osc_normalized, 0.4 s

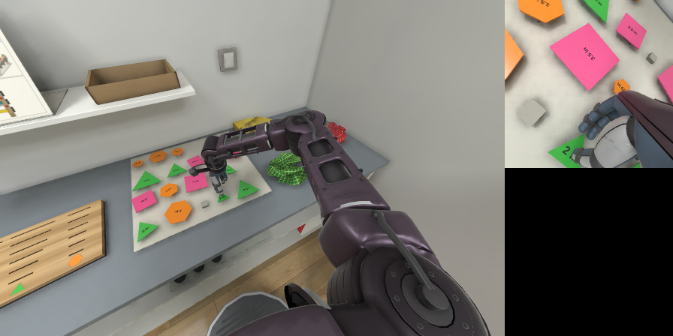R 507 -105 34, -49 0 -87, 87 -1 -49, 18, tips 12 24 105, 20 54 105, 5 55 105, -8 34 56, -18 33 50. Base. Head -28 47. Camera 122 -40 561, 60 -32 -73, -47 -88 0

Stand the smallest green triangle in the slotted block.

[-0.036, 0.001, -0.042, 0.007, -0.003, -0.007, 0.57, 0.000, 0.000, 0.000, 0.000, 0.000, 0.000, 0.000, 0.000, 0.000, 0.000, 0.000, 0.000, 0.000, 0.000, 0.000, 0.000, 0.000, 0.000, 0.000, 0.000]
